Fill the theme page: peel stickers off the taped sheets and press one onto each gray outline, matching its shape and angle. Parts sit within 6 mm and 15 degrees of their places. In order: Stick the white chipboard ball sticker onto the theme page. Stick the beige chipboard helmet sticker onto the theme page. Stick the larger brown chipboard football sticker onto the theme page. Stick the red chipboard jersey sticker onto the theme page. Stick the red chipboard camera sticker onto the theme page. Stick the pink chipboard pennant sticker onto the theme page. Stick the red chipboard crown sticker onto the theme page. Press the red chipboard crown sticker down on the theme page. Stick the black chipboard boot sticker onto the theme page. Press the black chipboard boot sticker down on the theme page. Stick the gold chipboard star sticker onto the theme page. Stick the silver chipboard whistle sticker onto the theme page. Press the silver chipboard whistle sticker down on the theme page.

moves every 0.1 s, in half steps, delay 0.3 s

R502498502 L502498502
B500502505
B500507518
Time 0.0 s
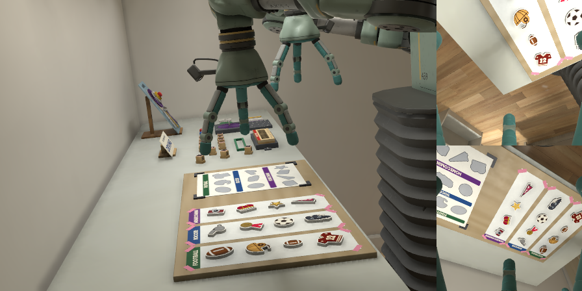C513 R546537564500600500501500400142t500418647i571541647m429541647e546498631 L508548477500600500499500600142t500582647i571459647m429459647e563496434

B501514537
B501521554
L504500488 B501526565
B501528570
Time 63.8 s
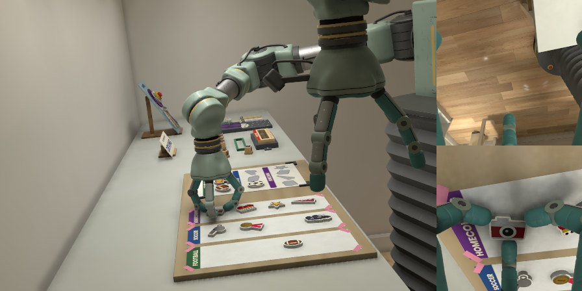C513 R488604542500600500579500439035t500472631i521512630m479512630e526529599 L538548420500600500468500595142t500582647i571459647m429459647e605496397

hold
Ri496498499m504498499
hold
hold
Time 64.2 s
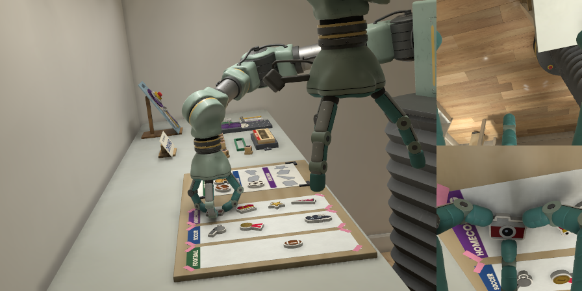C513 R488604542500600500579500439034t500473632i521512631m479512631e526529599 L538548420500600500468500595142t500582647i571459647m429459647e605496397

R502494502i495498498m504498498
R502488502
R502478502m505498498
R504466504500498500500
R511454515500490500500t500503498
R523446532500480500500i495498497m505497497
R544444562500462500500
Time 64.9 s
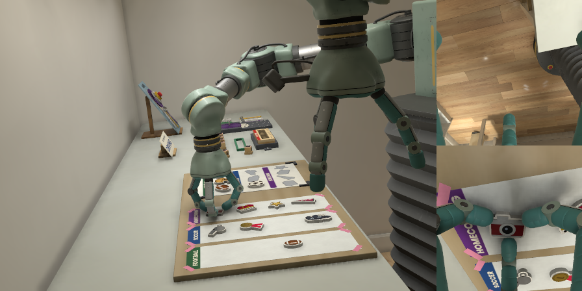C513 R488602542500600500579500439033t500473632i520511632m480512631e526529600 L538548420500600500468500595142t500582647i571459647m429459647e605496397

R562446589500444500500
R578454614500430500500
R587460627500420500500
R592466632500418500500t500504499i494497497
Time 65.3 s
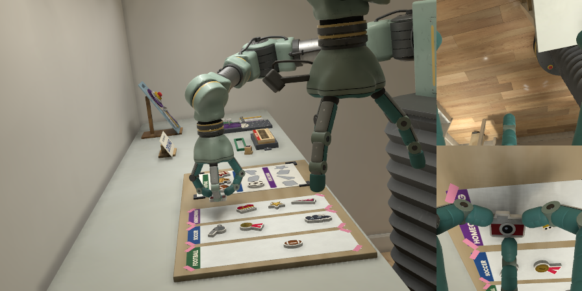C513 R491595547500600500586500449033t500473632i520511631m480512631e527524605 L538548420500600500468500595142t500582647i571459647m429459647e605496397

R592472634500416498500
R592478634500416498500m506496497
R592482634500414498500t500504498
R594484632500414498500
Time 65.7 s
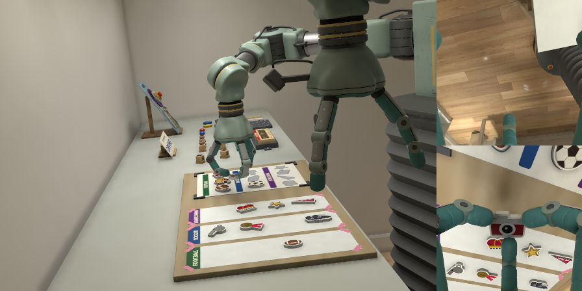C513 R502589564499600500598501483033t500473632i520511631m480512631e537518625 L538548421500600500468500595142t500582647i571459647m429459647e605496397

R594488632500414500500i494498497
R589490627500418500500
R585494619502424500500
R569500596502436500500
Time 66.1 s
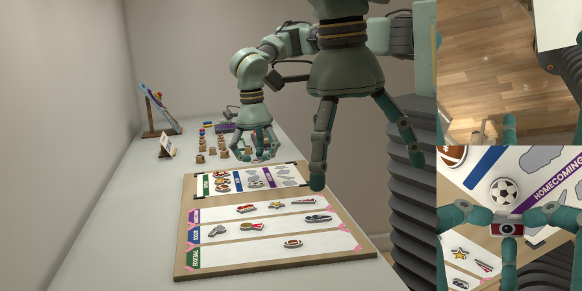C513 R518586588500600500594500533033t500473632i520511631m480511631e554516645 L538548421500600500468500595142t500582647i571459647m429459647e605496397

R552508572502452500500
R532516541500470500500
R516520521
R507516505
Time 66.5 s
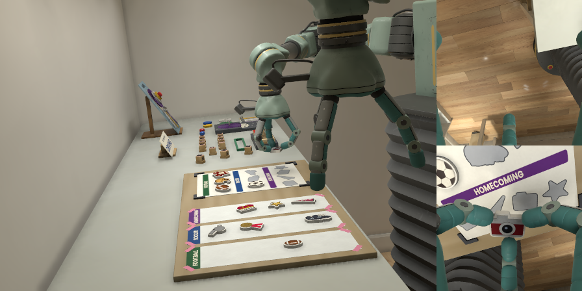C513 R531586606499600500574501567033t500473632i520511631m480511631e575520659 L538548421500600500468500595142t500582647i571459647m429459647e605496398

hold
R502502500502500500500
hold
hold
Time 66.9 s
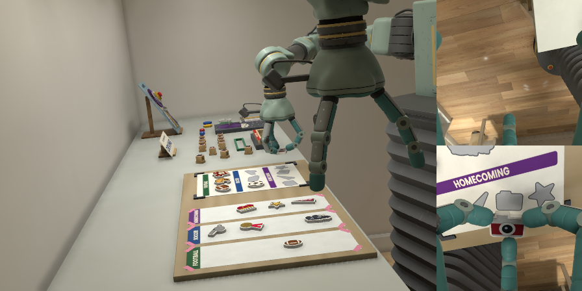C513 R533589610500600499567501574033t500473632i520511631m480511631e581521662 L538548421500600500468500595142t500582647i571459647m429459647e605496398

hold
R502514500
R502532500500498500500
R504550502
R504558502
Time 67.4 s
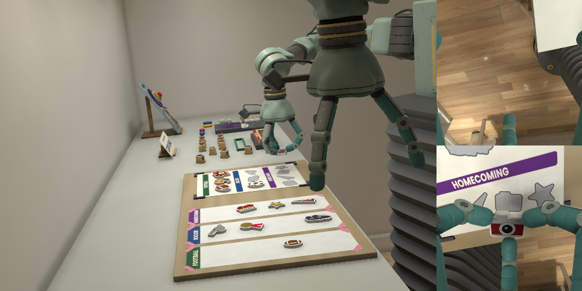C513 R533589610500600500567500574033t500473632i520511631m480511631e581521661 L538548421500600500468500595142t500582647i571459647m429459647e605496398

R504554502
R502544500
R502530500
R502520500
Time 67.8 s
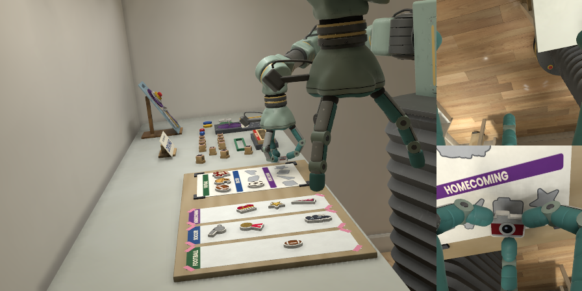C513 R533596610500600500567500575033t500473632i520511631m480511631e580522661 L538548421500600500468500595142t500582647i571459647m429459647e605496398

hold
hold
hold
hold
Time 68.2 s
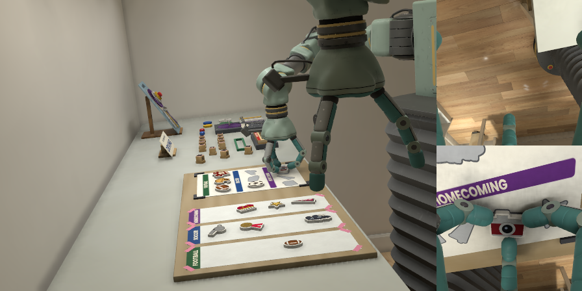C513 R533602610500600500567500575033t500473632i520511631m480511631e578522660 L538548421500600500468500595142t500582647i571459647m429459647e605496398

Rt500502499i497499499m503498498
Rt500500501i499500500m501500500
Rt500498500i501501500m499501500
Rt500497500i503502500m497502500
Rt500495500i504502500m496502500
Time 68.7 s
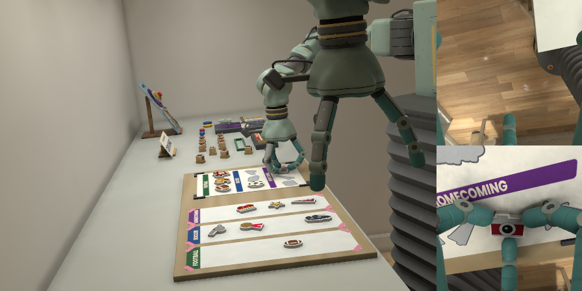C513 R533603610500600500567500575033t500473632i520511631m480512631e578522660 L538548421500600500468500595142t500582647i571459647m429459647e605496398

Ri505502500m495502500
Rt500498500i504502501m496502501
hold
Rt500501500
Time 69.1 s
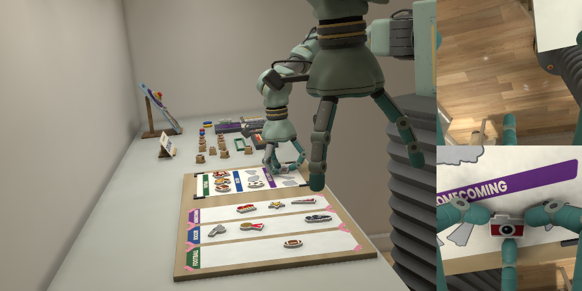C513 R533603611500600500567500575040t500469632i523513631m477513631e578522660 L538548421500600500468500595142t500582647i571459647m429459647e605496398

hold
R502492498
R502480498
R494474501
R480476504
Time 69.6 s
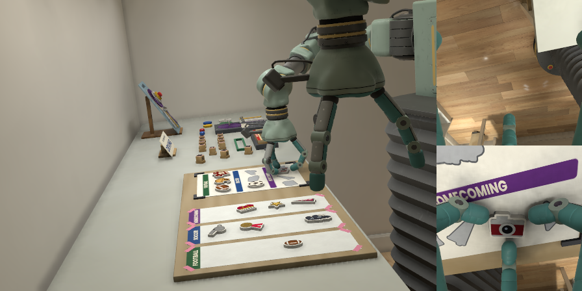C513 R533603610500600500566500575045t500469632i526515632m474515632e578522660 L538548421500600500468500595142t500582647i571459647m429459647e605496398

R468486507
R464496507
R472508504
R484516503
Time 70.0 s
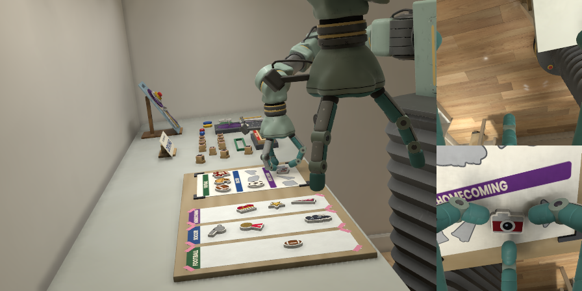C513 R532600611500600500567500575045t500469632i526515632m474515632e578522661 L538548421500600500468500595142t500582647i571459647m429459647e605496398

R496516500
hold
R504504500
R502502500m499501501
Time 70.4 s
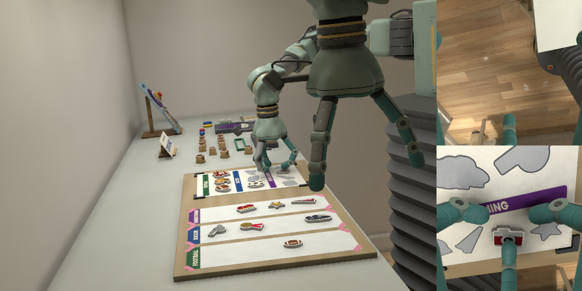C513 R527601612500600500566500575045t500469632i526515632m474515632e575522659 L538548421500600500468500595142t500582647i571459647m429459647e605496398

Rm498501502
hold
R502498500t500503500i496498500m501499502
R502486500m502498502
R502472498t500504500i496498500m503498501
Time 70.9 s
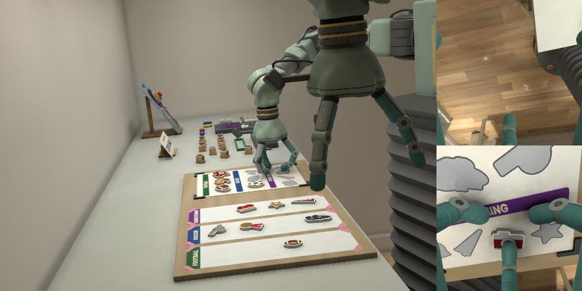C513 R527602611500600500567500575044t500469632i526515632m475515631e575522659 L538548421500600500468500595142t500582647i571459647m429459647e605496398

R505460484t500505500i496498500m503498501
R511452461m504498500
R518454426500498500500t500499500i499500500m501500500e456486480
R525458391t500501499i496498498m504498498e430478462 Le496498502
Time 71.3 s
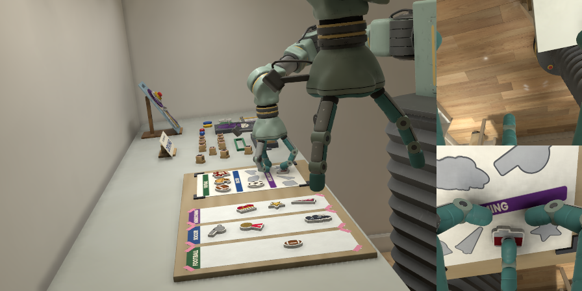C513 R527600611500600500567500575037t500473632i523513632m477513632e575522659 L538548421500600500468500595142t500582647i571459647m429459647e605496398

R530464365t500499500i499499500m501499500e405474444
R535470348t500502499i496498498m504498498e387472426
R536476342t500502501i501501501m500500501
R538480338t500502500i498499500m502499500
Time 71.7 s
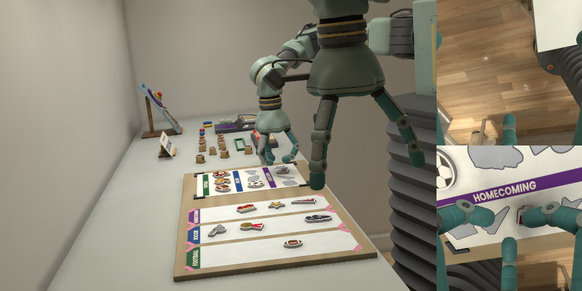C513 R529594600500600500566500575031t500475632i519511632m480512632e571520657 L538547421500600500467500595142t500582647i571459647m429459647e605496398

R538484338t500501501i502501501m499501501
R538488338
R539492344498498500500i502501501
R535494354e407498356
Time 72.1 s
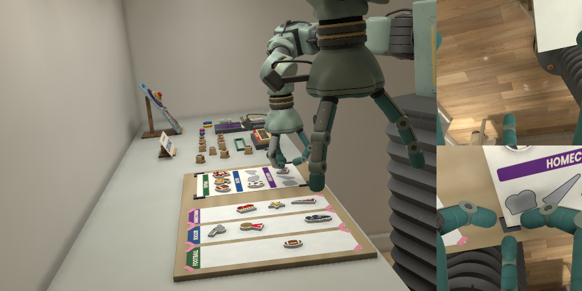C513 R534590576500600501566500575028t500477632i518511632m481511632e553516644 L538548421500600500468500595142t500582647i571459647m429459647e605496398

R530500381
R522506412
R516516448
R508522477
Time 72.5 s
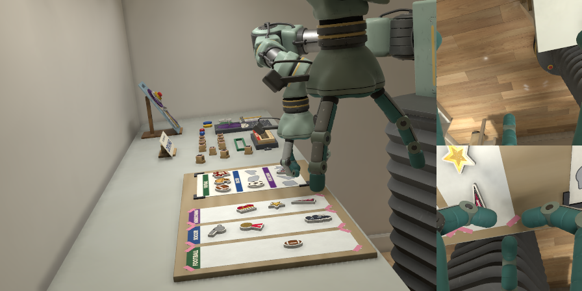C513 R539589554500600501565500576029t500477633i520511632m481511632e535516622 L538548420500600500468500595142t500582647i571459647m429459647e605495398

R503518494
hold
hold
hold
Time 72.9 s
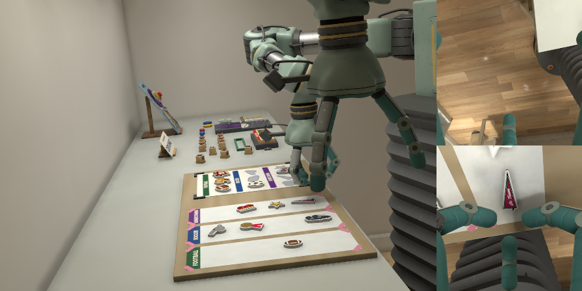C513 R542592543500600500565500576030t500477633i520512633m481512632e529517610 L538548420500600500468500595142t500582647i571459647m429459647e605495397

hold
R500512502
R500526500
R500538500
R500542500
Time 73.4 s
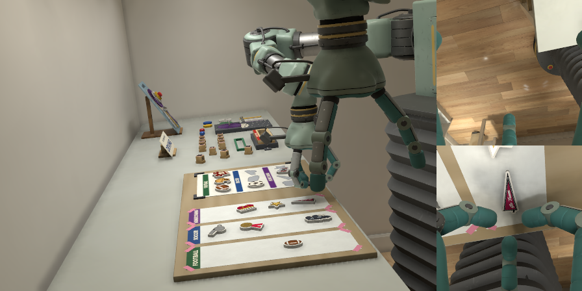C513 R542593542500600500565500576030t500477633i520512633m481512632e529518610 L538548420500600500468500595142t500582647i571459647m429459647e605495397

R500540500
R500536502
R502528502
R502520502
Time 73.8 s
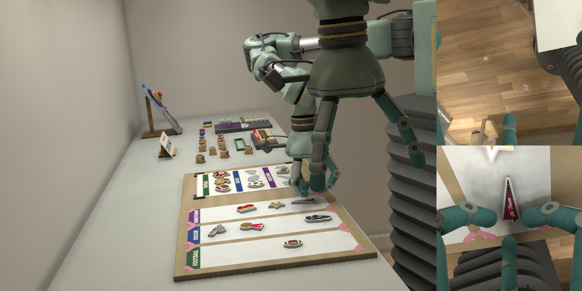C513 R542599542500600500565500576030t500477633i520512633m481512632e529521609 L538548420500600500468500595142t500582647i571459647m429459647e605495397

hold
hold
hold
hold
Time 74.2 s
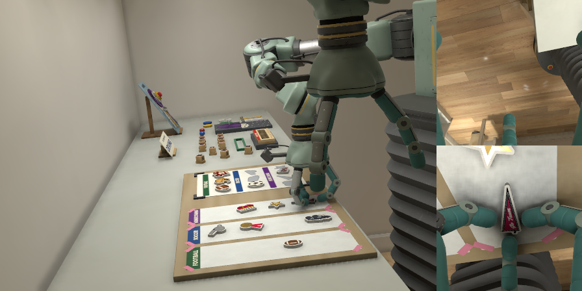C513 R542603543500600500565500576030t500477633i520512633m481512632e529525609 L538548420500600500468500595142t500582647i571459647m429459647e605495398

hold
hold
R500500500
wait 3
Rt500505500i496497500m504498500
hold
R502500502m504498500
Rt500503500i496498500m504497500
Rt500503500i501500500m499500500
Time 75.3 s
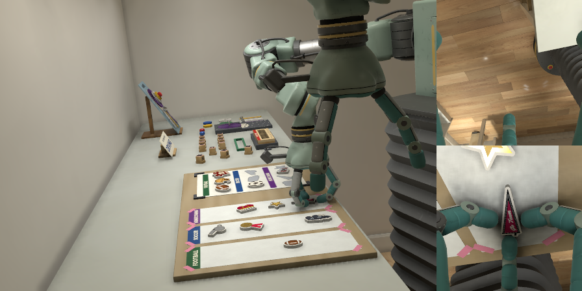C513 R541604542500600500565500576025t500480632i518510632m482511632e529525609 L538548420500600500468500595142t500582647i571459647m429459647e605495398

Rt500499500i499500500m500499500
Rt500500499i497499498m503498498
Rt500502498i494497497m506497497
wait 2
R502494502
R502488502
R502478502
R500466504500502500500
R499450516500506500500
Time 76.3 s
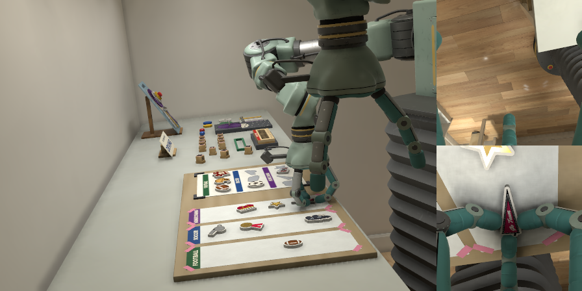C513 R541604543500600500565500576019t500483632i516509632m484509632e529525609 L538548420500600500468500595142t500582647i571459647m429459647e605495398

R499438534500514500500
R496434569500528500500t500503498i495495497
R493438599500540500500
R489448625500550500500
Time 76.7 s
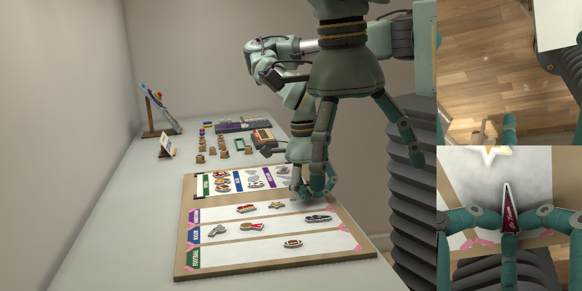C513 R541600543500600500566500575019t500483632i515510632m486508631e529523610 L538548420500600500468500595142t500582647i571459647m429459647e605495398

R488458640500556500500
R487468648500558500500
R489476648500558500500
R488484644502558500500i496495497m503499499
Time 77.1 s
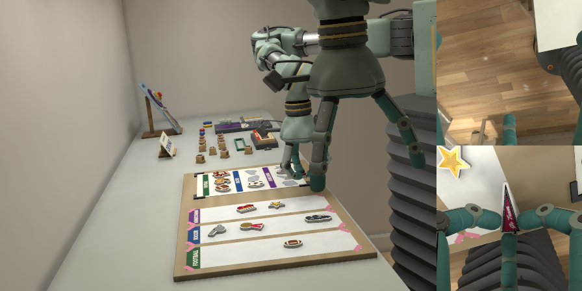C513 R540590556500600500578500562019t500482632i515509632m486508631e537517625 L538548420500600500468500595142t500582647i571459647m429459647e605495397

R490490633502554500500
R491498609502544500500
R495506581502532500500
R498514548502520500500i496496497m501500499
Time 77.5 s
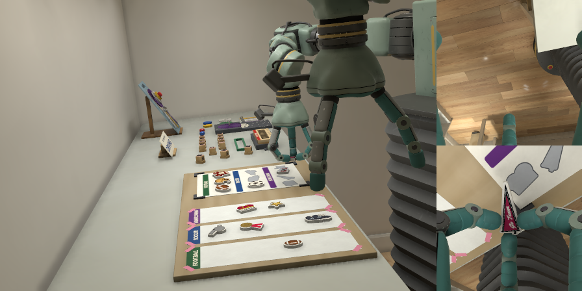C513 R538586579500600499594501535019t500482632i516509632m486508631e555517646 L538548421500600500468500595142t500582647i571459647m429459647e605495398

R500520524t500503499i497497498m500501500
R501516508
Rt500503498
R502502498m500499500
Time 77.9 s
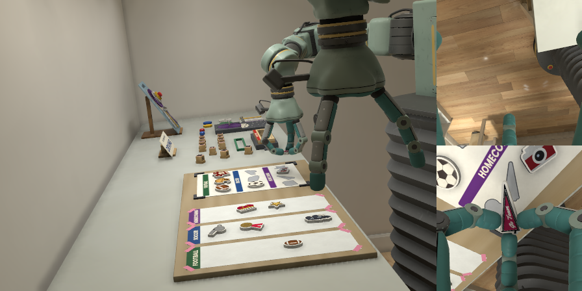C513 R536587594500600500599500515019t500482632i516508632m486508632e569519656 L538548421500600500468500595142t500582647i571459647m429459647e605495398

hold
hold
hold
hold
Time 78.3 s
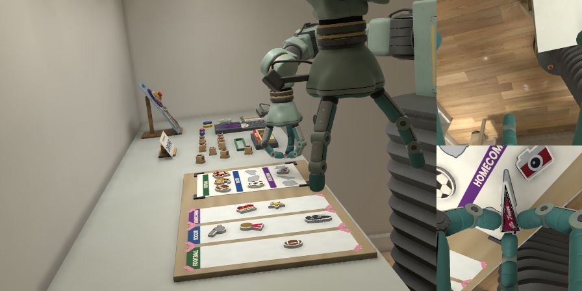C513 R536589595500600500599500513019t500482632i516508632m486508632e569520656 L538548421500600500468500595142t500582647i571459647m429459647e605495398

hold
R502496498
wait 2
R502516498
R502536498500502500500
R504556498
R504560496
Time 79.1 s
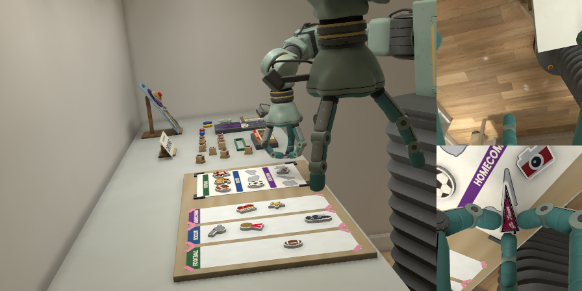C513 R536589594500600500599500513019t500482632i516509632m485508632e569520656 L538548421500600500468500595142t500582647i571459647m429459647e605495398

R504554498
R502544498
R502530500
R502520500e490498497
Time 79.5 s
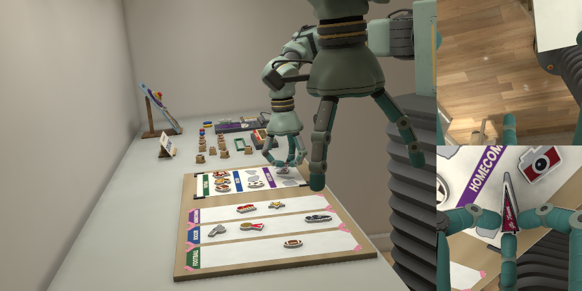C513 R536596594500600500599500512019t500482632i516509632m485508632e567521655 L538548421500600500468500595142t500582647i571459647m429459647e605495398

R502510500i496496497m501500500
hold
hold
hold
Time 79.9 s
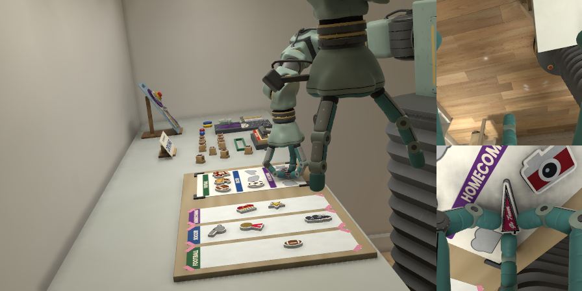C513 R536603594500600500599500512019t500482632i516509632m485508632e566523654 L538548421500600500468500595142t500582647i571459647m429459647e605495398

hold
Rt500502499i498498498
Rt500500501i499500500m500499500
Rt500498500i501501500m499501500
Rt500497500i503501500m497502500
Rt500496500i504502500m496502500
Rt500497500m497502500
Rm497502500
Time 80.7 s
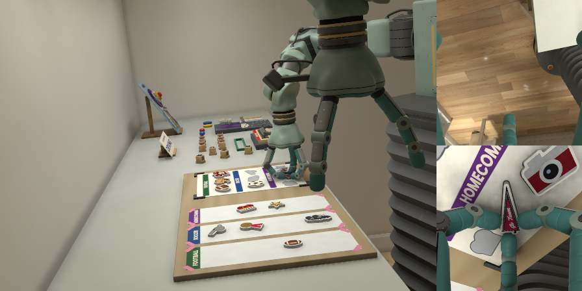C513 R536603594500600500599500512020t500482632i516509632m485508632e566522654 L538548421500600500468500595142t500582647i571459647m429459647e605495398

hold
hold
hold
R502490500
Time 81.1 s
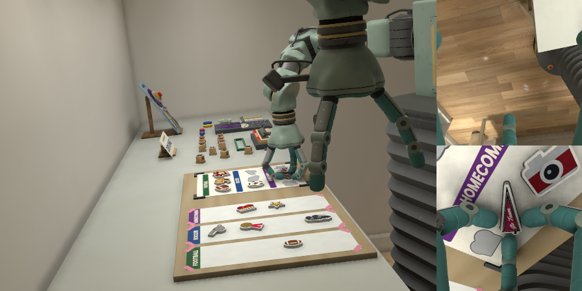C513 R536603594500600500599500512029t500478632i520511632m481511632e565522654 L538548421500600500468500595142t500582647i571459647m429459647e605495398

R502478500
R497472494
R491474485
R486484477
R484496475500502500500
R488508481
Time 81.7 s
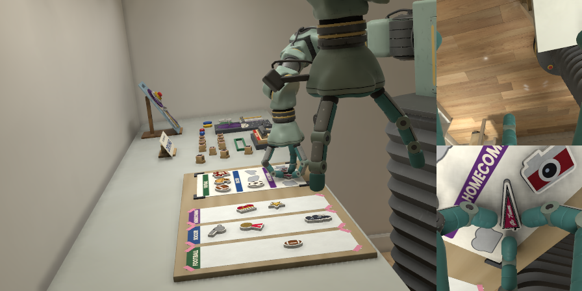C513 R536602594500600500599500512029t500478632i520511632m480511632e566522654 L538548421500600500468500595142t500582647i571459647m429459647e605495398

R493516489
R499516494
R502510498
R502504500
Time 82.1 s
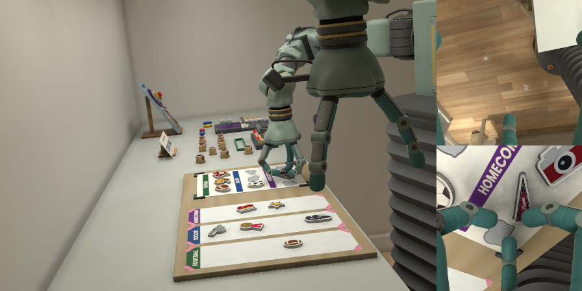C513 R533600590500600500599500512029t500478632i520511632m480511632e562521652 L538548421500600500468500595142t500582647i571459647m429459647e605495398

hold
Rt500499501i500501502
hold
R502498500t500495500i504503502m496502500
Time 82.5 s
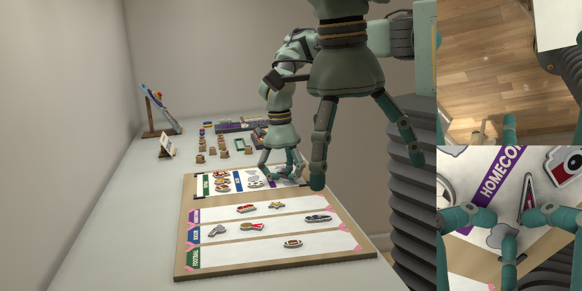C513 R533602590500600500599500511029t500478632i520511631m480511632e561522651 L538548421500600500468500595142t500582647i571459647m429459647e605495398

R502486500t500493500i508505502m494503500
R502472496i509506502
R495458484t500497500i508505502
R483448467498504500500i501501500
R465450439500510500500i498499499
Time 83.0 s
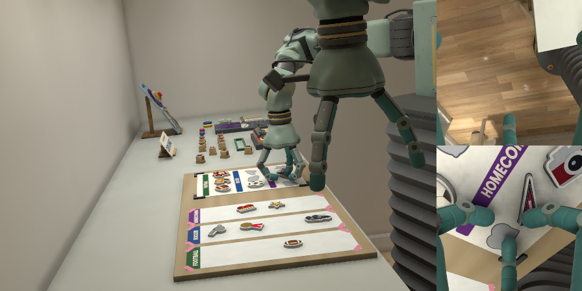C513 R533602590500600500599500511036t500473632i521512632m477513632e561522651 L538548421500600500468500595142t500582647i571459647m429459647e605495398

R448456410500514500500
R434464385500518500500e395478399
R427470372500518500500
R422476366500520500500i500499500
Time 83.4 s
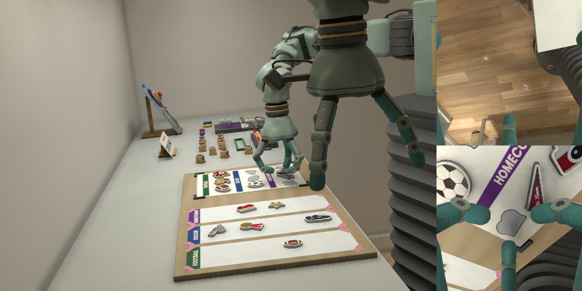C513 R531596586500600500600500510045t500470632i527516633m474514632e558520649 L538548421500600500468500595142t500582647i571459647m429459647e605495398

R422480366500520502500
R426486370500520500500
R431492380500518502500
R443498401498516500500
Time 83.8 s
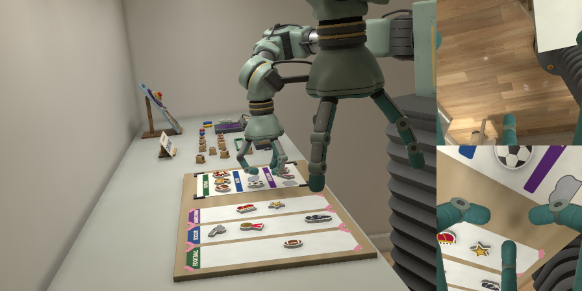C513 R521591570500600500600500501044t500470632i526515632m474514632e542517633 L538548421500600500468500595142t500582647i571459647m429459647e605496398

R457506425498512502500
R476514456
R490520481
R498516496
